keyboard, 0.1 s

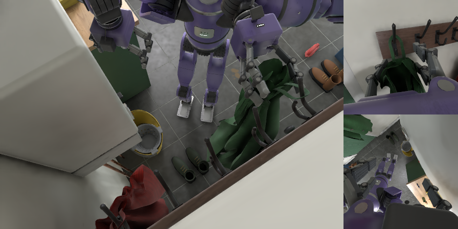R -177 731 427, 0 100 0, -98 0 22, 128. L 197 547 227, 26 -5 -96, -96 -7 -26, 77. Camera 2281, -5 95 30, 100 5 0

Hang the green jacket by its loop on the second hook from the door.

L> a5 r13 w9 x11
